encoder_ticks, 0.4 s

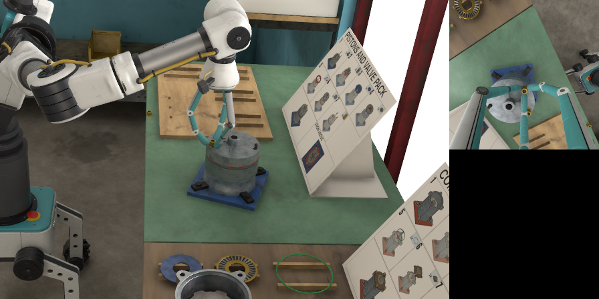R joints 155 70 -113 79 -80 112 69, 563 -485 130, 0 0 -100, -47 88 0, 16, tips 0 -15 199, 13 8 199, -12 7 199. Torso joints 121. Base. Camera 353 -1747 908, 16 83 -53, 99 -13 9
3812,2848,758,2943,1138,3323,2837,16,0,-15,199,13,8,199,-12,7,199,121,0,0,2048

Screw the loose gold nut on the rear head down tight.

3806,2851,766,2941,1139,3324,2066,19,0,-16,200,14,8,199,-13,8,199,121,0,0,2048
